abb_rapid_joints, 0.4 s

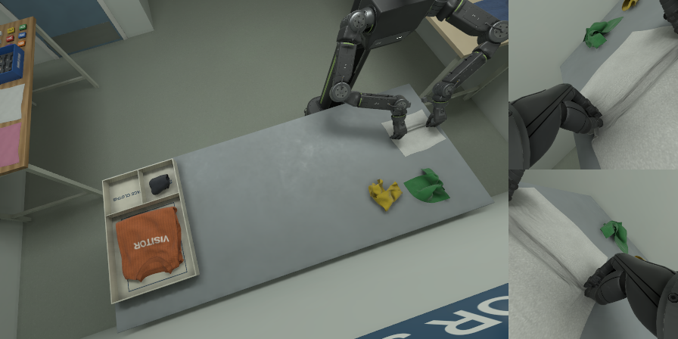R joints 49 26 -72 96 21 -72 62, 543 -45 13, 2 0 -100, 99 12 2, 0, tips 12 34 104, 18 42 105, 5 42 105, -10 38 103, -23 40 92. L joints 82 42 -116 104 31 -52 89, 536 154 13, 2 0 -100, -100 6 -2, 0, tips 14 -33 105, 18 -44 106, 3 -39 106, -10 -38 102, -23 -40 92. Torso joints 721. Base. Camera 945 -894 1187, -35 3 -93, 28 96 -7
T_ROB_R: MoveAbsJ [48.9,26.0,-71.9,96.3,20.5,-71.8,62.1], vmax, fine, tool0;
T_ROB_R: g_MoveTo 0.0;
T_ROB_R: Set_thumb [12.0,33.6,104.0];
T_ROB_R: Set_index [18.4,41.9,105.4];
T_ROB_R: Set_middle [4.8,42.1,105.2];
T_ROB_R: Set_ring [-10.3,38.4,102.5];
T_ROB_R: Set_little [-23.2,40.1,91.7];
T_ROB_L: MoveAbsJ [81.9,41.9,-115.7,104.0,30.7,-52.2,89.0], vmax, fine, tool0;
T_ROB_L: g_MoveTo 0.0;
T_ROB_L: Set_thumb [13.6,-33.2,104.9];
T_ROB_L: Set_index [17.8,-43.6,106.0];
T_ROB_L: Set_middle [2.7,-38.8,105.5];
T_ROB_L: Set_ring [-10.1,-38.2,101.8];
T_ROB_L: Set_little [-23.2,-40.0,92.1];
Set_torso [720.8];
Set_base [0.0,0.0,0.0];

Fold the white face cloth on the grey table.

T_ROB_R: MoveAbsJ [49.1,26.2,-71.7,96.9,20.8,-72.5,62.0], vmax, fine, tool0;
T_ROB_R: g_MoveTo 0.5;
T_ROB_R: Set_thumb [19.3,73.2,76.7];
T_ROB_R: Set_index [14.0,16.8,90.4];
T_ROB_R: Set_middle [4.3,29.3,98.2];
T_ROB_R: Set_ring [-10.3,39.1,102.5];
T_ROB_R: Set_little [-23.4,40.4,91.7];
T_ROB_L: MoveAbsJ [82.3,42.0,-115.6,104.2,31.3,-52.4,88.6], vmax, fine, tool0;
T_ROB_L: Set_thumb [19.6,-75.3,74.9];
T_ROB_L: Set_index [15.1,-17.2,90.7];
T_ROB_L: Set_middle [5.1,-25.8,97.2];
T_ROB_L: Set_ring [-10.1,-38.5,102.2];
T_ROB_L: Set_little [-23.1,-40.3,92.1];
